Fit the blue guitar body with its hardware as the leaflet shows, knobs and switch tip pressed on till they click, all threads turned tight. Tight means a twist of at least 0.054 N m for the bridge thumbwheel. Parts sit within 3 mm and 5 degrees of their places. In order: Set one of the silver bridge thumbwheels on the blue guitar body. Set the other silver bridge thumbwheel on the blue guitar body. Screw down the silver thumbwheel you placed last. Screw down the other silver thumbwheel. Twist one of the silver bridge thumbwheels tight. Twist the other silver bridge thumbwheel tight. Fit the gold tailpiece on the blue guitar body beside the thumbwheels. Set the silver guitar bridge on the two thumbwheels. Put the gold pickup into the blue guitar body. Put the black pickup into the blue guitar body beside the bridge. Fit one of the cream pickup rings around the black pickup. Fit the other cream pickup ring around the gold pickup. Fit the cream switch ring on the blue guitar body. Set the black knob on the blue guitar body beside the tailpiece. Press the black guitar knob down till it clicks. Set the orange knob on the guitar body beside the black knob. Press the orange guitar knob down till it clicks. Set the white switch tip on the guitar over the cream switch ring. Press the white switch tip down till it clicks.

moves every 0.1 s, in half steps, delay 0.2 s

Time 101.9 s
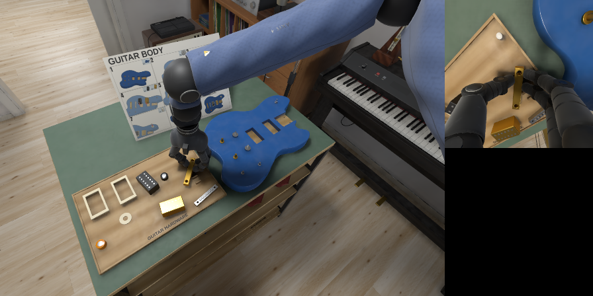C553 R487659355500600500599500488013t500481676i515517678m485516678e585526361

R552446535498456499500
R569458546500444500500
R578474555500438500500
R578484555501438498500
R566492547501448498500
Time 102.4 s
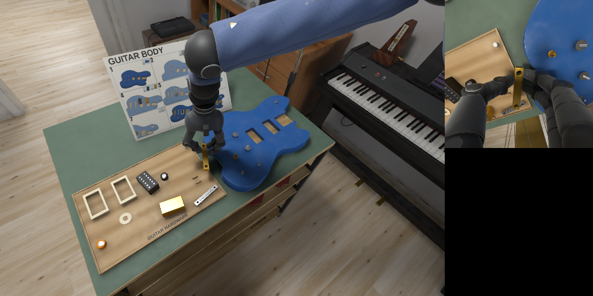C553 R502648365499600500596501529013t500481676i515517678m485516678e601516358

R552496536501462498500e551522509
R535498523501478498500e539530512
R521502512500488500500e519518507
R507500503500494500500
R503498499
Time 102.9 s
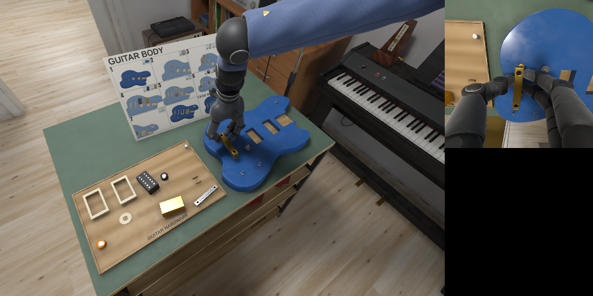C553 R514648375500600500582500558013t500481676i515517678m485516678e613518358

R499496497501500498500
hold
hold
hold
hold
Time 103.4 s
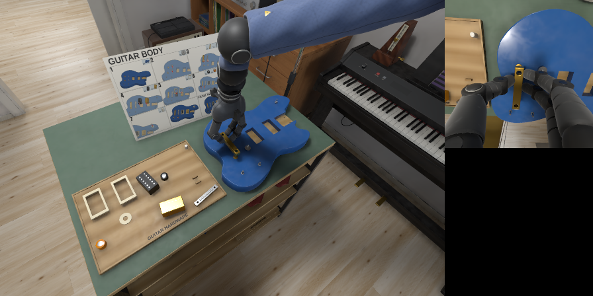C553 R515648375500600500581500558013t500481676i515517678m485516678e613518358

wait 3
R499498497
R498500499500496500500
R498504499500494500500
R498506499
R499508497
R499506497
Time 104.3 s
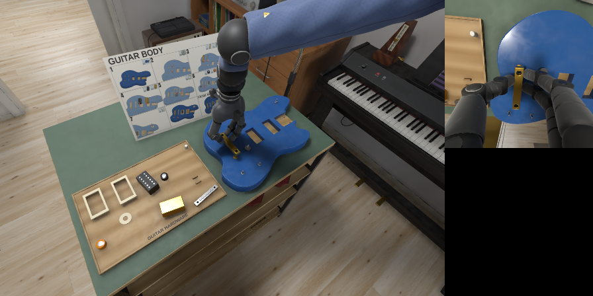C553 R514649375500600500580500560013t500481676i515517678m485516678e613518359

R499506497
R499506497
R499508497
R499508497
R499506497
